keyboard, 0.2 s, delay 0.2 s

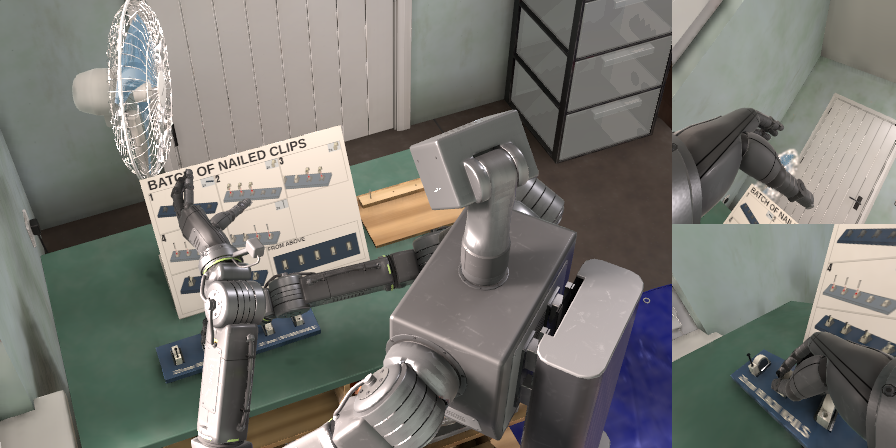R -315 1497 1134, -55 69 -46, -64 0 77, 0, tips 13 32 104, 14 48 105, 5 37 61, -8 34 54, -17 33 49. L -229 1024 1063, 25 5 97, 89 38 -25, 81, tips 13 10 103, 18 -89 104, 3 -89 105, -11 -90 102, -24 -88 86. Base. Camera 1550, -3 72 69, 100 4 0

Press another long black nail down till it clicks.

R> z7
